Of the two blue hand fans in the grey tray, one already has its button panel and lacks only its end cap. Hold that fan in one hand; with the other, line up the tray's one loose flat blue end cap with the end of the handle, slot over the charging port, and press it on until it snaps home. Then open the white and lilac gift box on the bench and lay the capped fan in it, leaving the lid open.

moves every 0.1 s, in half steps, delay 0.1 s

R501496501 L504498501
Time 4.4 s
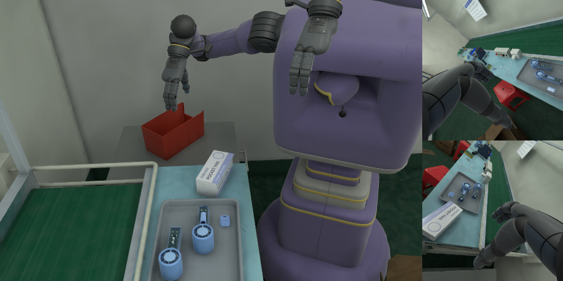C535 R472630488501600500462501407083t517489604i526592607m507592607e488625572 L545583419500600500538500592083t517511604i526408607m507408607e625552416

R501498501
L503498500
Re503490503 Le500496500
R504498501e506482508 Le500490500
Re507478510 L503498503e501488501
Re507478510 Le500490500
R501500501e507476510 Le503486500
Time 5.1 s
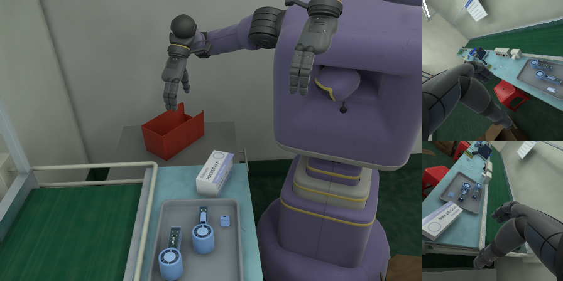C535 R473630488501600500462501407083t517489604i526592607m507592607e489622574 L545583419500600500538500592083t517511604i526408607m507408607e625550416

Re509474511 Le503482500
Re510470510 Le501482501
Re510466513 Le501480501
Re509466511 Le501478501
R501498501e509466511 Le501478501
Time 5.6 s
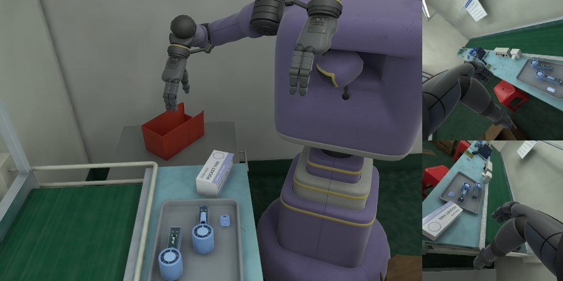C535 R472630488501600500462501408083t517489604i526592607m507592607e492615577 L544583419500600500538500592083t517511604i526408607m507408607e626545416

Re509464511 Le501478501
R503498503e509464508 Le500476503
Re509464508 Le500476503
R503498503e507464507 Le500478503
Re506468506 Le500480503
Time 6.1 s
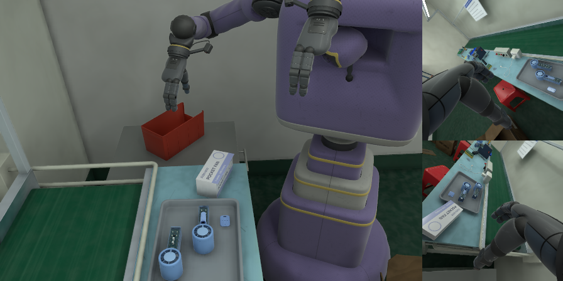C535 R472630488501600500462501408083t517489604i526592607m507592607e495606580 L545583418500600500538500592083t517511604i526408607m507408607e627538417

Re504472504 Le499482504
R503496503e503476503 L503496503e500484503
Re504478501 Le500484503
Re503482500 Le499488501
R503494500e501486499 Le499490501
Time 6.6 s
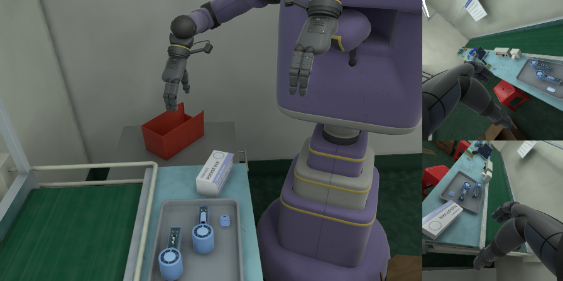C535 R472630489502600500462501408083t517489604i526592607m507592607e497598582 L545583419500600501538499592083t517511604i526408607m507408607e627533418

Re499490499
R501494501 L503494500
L503496500
hold
hold
R506500489t500504501i500495500m500495500 L506496503501500507500t500496501i500505500m500505500
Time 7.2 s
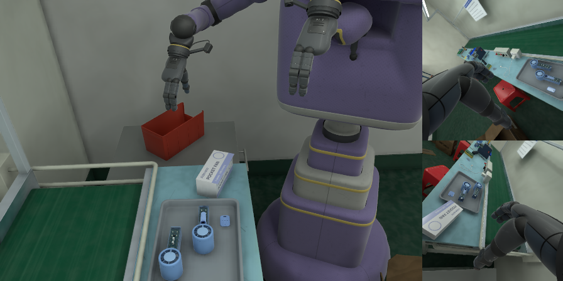C535 R472630488501600500462501408083t517489604i526592607m507592607e497596582 L544583419500600501538499592083t517511604i526408607m507408607e627531419

R508508472501502501500 L508498503506498514500
R513516448500506503500i500495500m500495500 L513500501510496521500i500505500m500505500
R518524425499510501500t500505501i500499500m500499500 L513502501511496528500t500495501i500501500m500501500
R521530411499512499500t500509502i500496501m500498501e462528417 L513504501513496530500t500491502i500504501m500502501
R520534407500512500500t500501500i500499500m500499500e476544405 L514502503513496530500t500499500i500501500m500501500
